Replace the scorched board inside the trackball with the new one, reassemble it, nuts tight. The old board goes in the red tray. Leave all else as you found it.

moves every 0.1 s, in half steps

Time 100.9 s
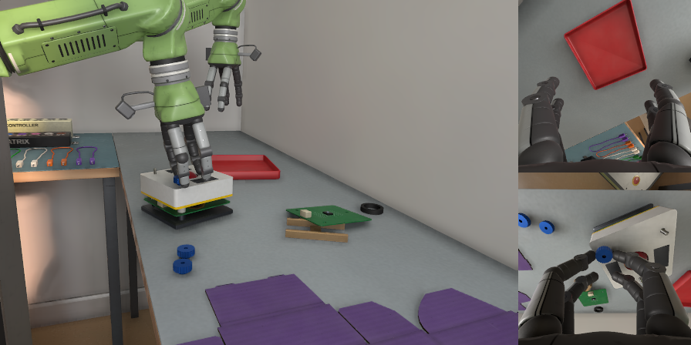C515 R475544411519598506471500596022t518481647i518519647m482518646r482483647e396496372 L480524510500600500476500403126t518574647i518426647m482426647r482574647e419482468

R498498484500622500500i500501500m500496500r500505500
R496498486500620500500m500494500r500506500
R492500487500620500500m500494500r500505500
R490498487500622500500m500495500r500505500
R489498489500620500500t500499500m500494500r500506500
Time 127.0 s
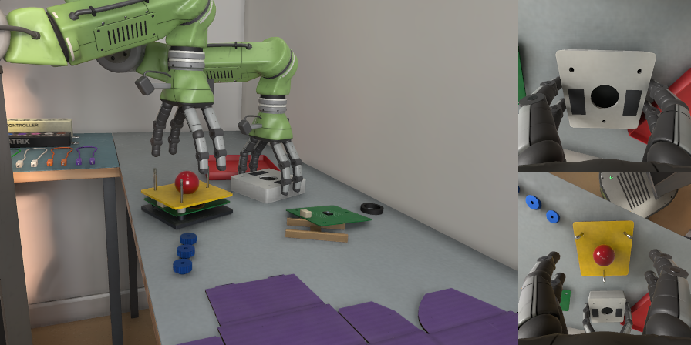C515 R471540425500600500430500571126t519427647i518573647m482573647r482427647e409493382 L509560463500600500430500572116t518567647i518435647m482435647r482566647e432494463

Lt500505500i500495500m500495500r500505500
Lt500506500i500494500m500494500r500506500
Li500495500m500495500
R498498498
R498498496 L498498496
hold
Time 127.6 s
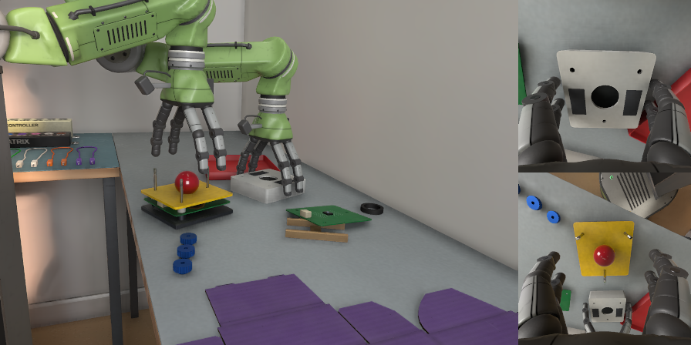C515 R471540424500600500430500571126t519427647i518573647m482573647r482427647e409493382 L509560463500600500430500572126t518573647i518427647m482427647r482573647e432494463

L498498498
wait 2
R498518500 L498480498
R498538500 L498458498500502500500
R498548500 L498436498500514500500
R498550498 L498424500500532500500t500498500i500502500m500502500r500497500
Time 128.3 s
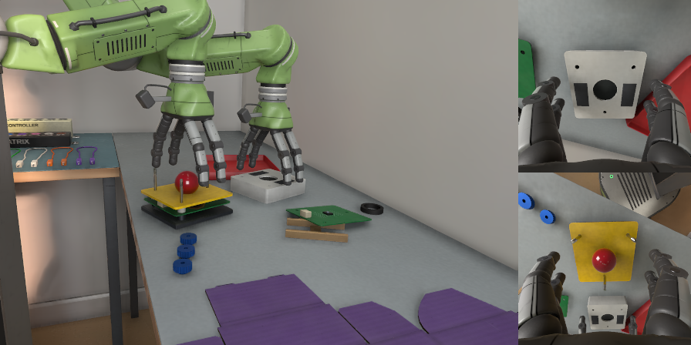C515 R471546424499600500430500571126t519427647i518573647m482573647r482427647e408494381 L509553463500600500433500574126t518573647i518427647m482427647r482573647e432493463

R498542498 L498426500500562500500t500492500i500508500m500508500r500492500
R498534498t500503500i500497500m500498500r500502500 L500438498500586500500t500489500i500511500m500511500r500488500
R498524498t500505500i500495500m500495500r500505500 L498456498502598502500t500490499i500510499m500510499r500489499
R498518498t500505500i500495500 L498468498502600502500t500493499i500510499m500510499r500489499
Rt500504500i500496500m500496500r500504500 L498478498500600500500t500494500i500511500m500511500r500489500
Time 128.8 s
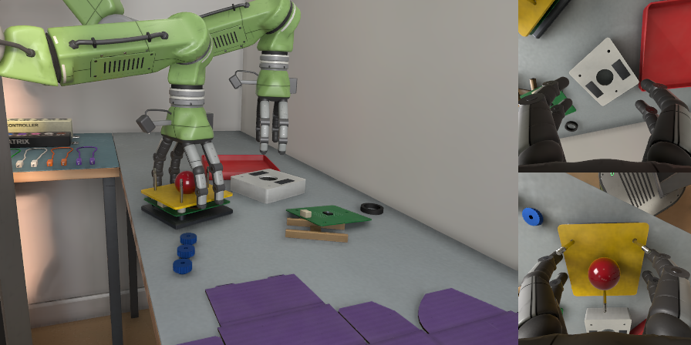C515 R471555424499600500430500571120t519432647i518568647m482568647r482432647e408496381 L509538463500600500502500600102t518559647i518442647m482442647r482557646e433491463

R500502500t500503500i500496500m500496500r500504500 L498484500500600500500t500495500i500512500m500512500r500487500
Rt500502500i500496500m500496500r500504500 L498488500500600500500t500494500i500512500m500512500r500487500
Rt500503500i500496500m500496500r500504500 L500490498500596500500t500492500i500512500m500512500r500488500
R498498498t500499500i500499500m500500499r500501500 L498494498500580500500t500491500i500512500m500512500r500488500
Rt500506501i500489502m500490502r500511502 L498494498500562500500t500491500i500512500m500512500r500488500
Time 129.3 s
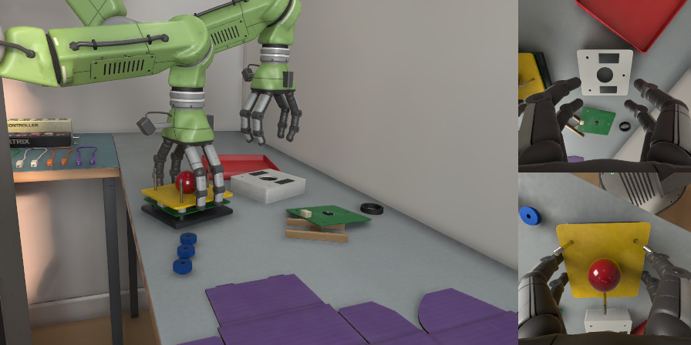C515 R471556424500600500430500571114t519434647i518564646m482565646r482435647e408496381 L509535463500600500578500563073t518548647i518460647m482460647r482539646e434492463

Rt500514503i500478503m500478503r500522503 L498496498500534500500t500491500i500512500m500512500r500488500
Rt500519503i500470503m500470503r500530503 L498498498500512500500t500491500i500512500m500512500r500488500
Ri500471502m500472502 Lt500489500i500512500m500512500r500488500
Rr500530502 Lt500488500i500511500m500511500r500494500
Lt500488500i500505500m500505500r500495500
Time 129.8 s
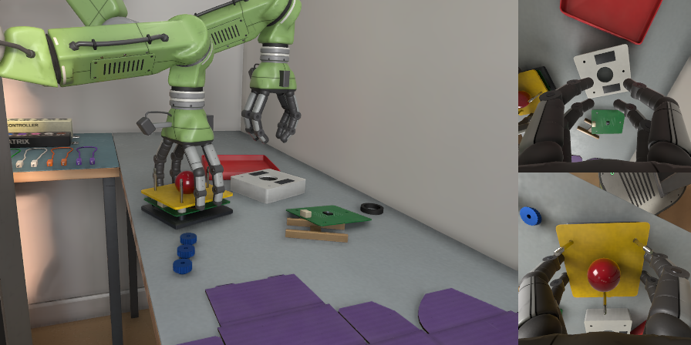C515 R471556424500600500430500571110t519436647i518562647m482562647r482436647e408496381 L509535463500600500587500550039t518532647i518478647m482478647r482522647e434492463

Lt500488500i500504500m500504500r500496500
Lt500498499i500504499m500504499r500496499
Lt500494498i500513496m500513496r500488496
R498496498 Lt500495500i500501500m500501500r500499500
R498480498 Lt500495499i500505498m500505498r500495499
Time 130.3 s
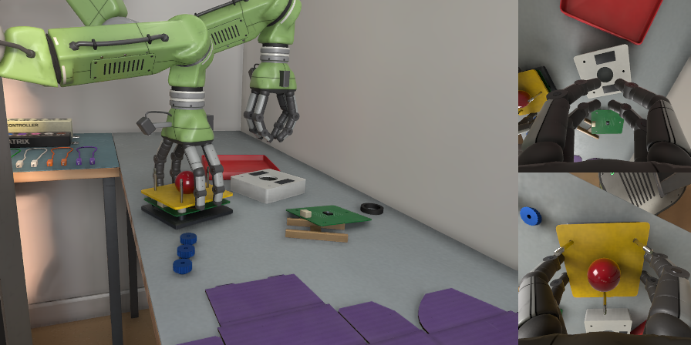C515 R471556424500600500430500571110t519436647i518562647m482562647r482436647e408496381 L509535463500600500586500550017t518520646i518487645m482487645r482513644e434492463

R498464498 Lt500501501i500495502m500495502r500505502
R498450500 Lt500500501i500499501m500499501r500501501
R498446498 Lt500499501i500495502m500495502r500504502
R498444498 Lr500503501
R499448494 Li500498500m500498500
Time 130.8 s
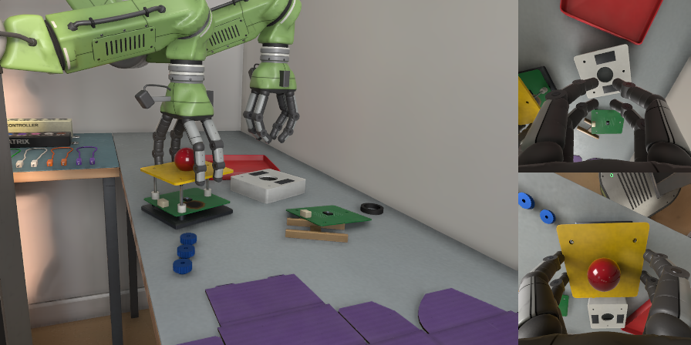C515 R471544424500600500430500571110t519436648i518562647m482562647r482436647e408494381 L509535463500600500586500550020t518518647i518483647m482483647r482517647e434492463

R508458469
R520474439 L496498497
R529488414 L486498484
R534496401 L471500465498500498500e473510495
R535498395 L454502443496500497500e455514494
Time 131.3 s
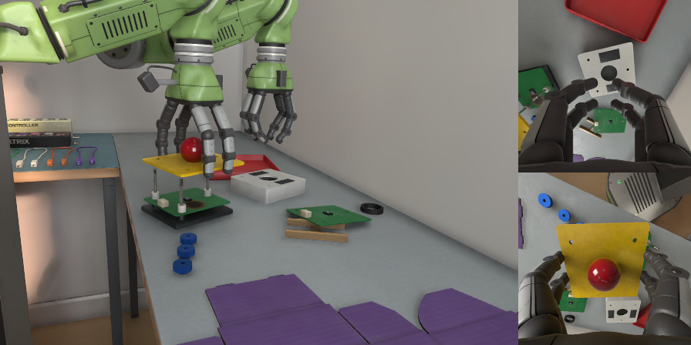C515 R477537408500600501430499571110t519436648i518562647m482562647r482436647e409493377 L506535459500600499586500550020t518518647i518482646m482482646r482518647e431493463

R535500395 L438504429496500497500e443512493
R537498394 L433504420494500497500e439510496
R537498396 L431504416494500497500
R537500396 L433504418494500497500
R537500394 L436506424492500497500
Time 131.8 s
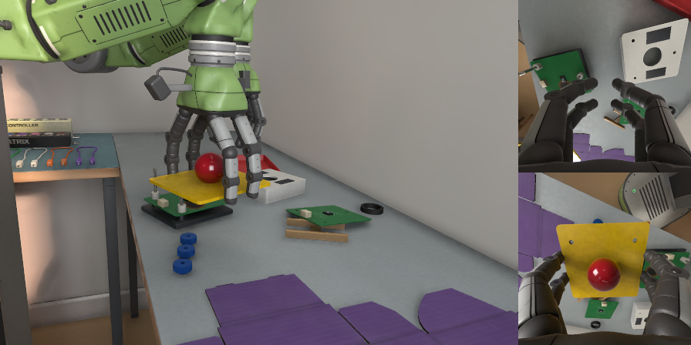C515 R487538380499600501430499571110t519436648i518562647m482562647r482436647e413492370 L489536439504600495586499550020t518518647i518482646m482482646r482518647e416495462

R537500394 L448504438
R537498396 L462502457496500501500
R537498396 L481502476496500501500
R537498396 L493500491
R537498398
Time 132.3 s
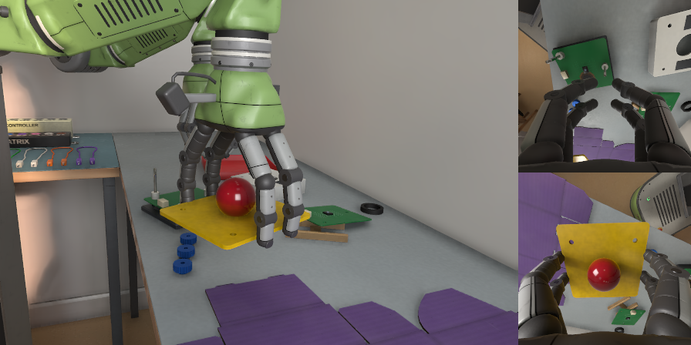C515 R497538352499600501430499571110t519436648i518562647m482562647r482436647e423488362 L481537429505599491586500551020t518518647i518482646m482482646r482518647e410495464

R535498399
R535498399 L498500502
R532498403
R526496422
R519496447
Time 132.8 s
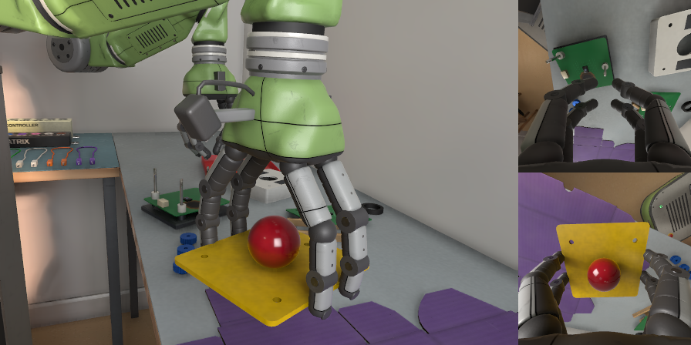C515 R506538326499600501430499571110t519436648i518562647m482562647r482436647e434482351 L481537429505599491586500551020t518518647i518482646m482482646r482518647e410495464

R511496472
hold
hold
hold
hold
